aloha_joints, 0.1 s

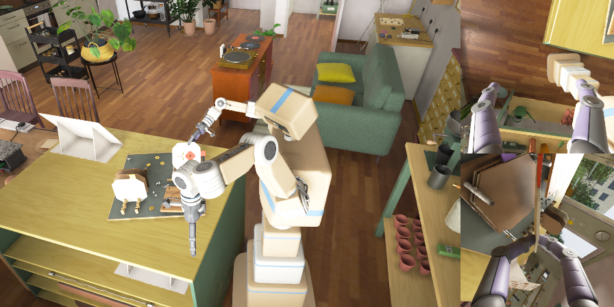R joints 37 60 -22 67 -63 24 7, 509 -404 154, 58 67 -46, -5 60 80, 0, tips 0 -9 145, 0 5 145. L joints 158 1 126 77 84 72 -58, 339 424 443, 0 0 -100, 0 -100 0, 126, tips 0 75 146, 0 -74 147. Torso joints 575. Base. Camera 196 1024 1241, 4 -78 -63, -100 -4 -1
[2.750, 0.016, 2.195, 1.350, 1.469, 1.255, -1.016, 1.00, 0.000, 0.075, 0.146, 0.000, -0.074, 0.147, 0.641, 1.043, -0.381, 1.166, -1.105, 0.424, 0.128, 0.00, 0.000, -0.009, 0.145, 0.000, 0.005, 0.145, 0.575, 0.000, 0.000, 0.000]

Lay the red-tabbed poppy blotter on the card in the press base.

[2.750, 0.016, 2.195, 1.350, 1.469, 1.256, -1.016, 1.00, 0.000, 0.075, 0.146, 0.000, -0.074, 0.147, 0.601, 1.020, -0.378, 1.167, -1.064, 0.418, 0.106, 0.00, 0.000, 0.007, 0.137, 0.000, -0.017, 0.133, 0.575, 0.000, 0.000, 0.000]
